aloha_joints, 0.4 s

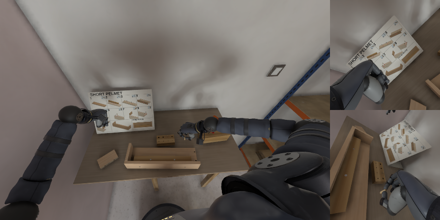R joints 20 72 -56 110 57 -27 4, 427 -302 951, 2 1 -100, 80 59 2, 0, tips 18 36 106, 19 55 108, 7 44 64, -10 42 58, -22 41 52. L joints 42 21 -37 89 37 -75 7, 617 100 1073, 0 0 -100, -87 50 0, 0, tips 22 -44 81, 18 -48 125, 6 -43 75, -10 -40 66, -22 -39 60. Torso joints 891. Base. Camera 123 -34 1603, 63 -28 -72, -41 -91 0
[0.735, 0.367, -0.653, 1.556, 0.646, -1.301, 0.124, 0.00, 0.022, -0.044, 0.081, 0.018, -0.048, 0.125, 0.006, -0.043, 0.075, -0.010, -0.040, 0.066, -0.022, -0.039, 0.060, 0.345, 1.258, -0.977, 1.913, 0.994, -0.471, 0.062, 0.00, 0.018, 0.036, 0.106, 0.019, 0.055, 0.108, 0.007, 0.044, 0.064, -0.010, 0.042, 0.058, -0.022, 0.041, 0.052, 0.891, 0.000, 0.000, 0.000]

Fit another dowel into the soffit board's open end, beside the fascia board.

[0.736, 0.366, -0.653, 1.555, 0.645, -1.300, 0.123, 0.00, 0.021, -0.045, 0.080, 0.017, -0.048, 0.124, 0.006, -0.043, 0.074, -0.010, -0.040, 0.066, -0.022, -0.039, 0.059, -0.184, 1.436, -0.698, 2.099, 0.234, -0.335, 0.888, 0.00, 0.019, 0.039, 0.104, 0.020, 0.051, 0.106, 0.006, 0.045, 0.065, -0.010, 0.041, 0.058, -0.021, 0.041, 0.053, 0.891, 0.000, 0.000, 0.000]
